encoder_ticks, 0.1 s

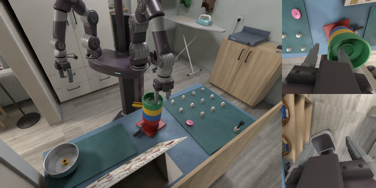R joints 12 -13 42 125 0 19 0, 309 -243 211, 14 -3 -99, -21 -98 0, 94. L joints 48 2 32 112 0 33 -10, 264 417 220, 0 1 -100, 61 -79 0, 56. Torso joints 716. Base. Camera 843 552 740, -70 -32 -64, -40 92 -1
2190,1895,2521,3468,2047,2261,2044,94,2597,2076,2409,3324,2047,2426,1932,56,716,0,0,2048

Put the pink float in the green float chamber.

2190,1895,2521,3468,2047,2261,2043,94,2599,2066,2397,3323,2048,2449,1929,56,716,0,0,2048
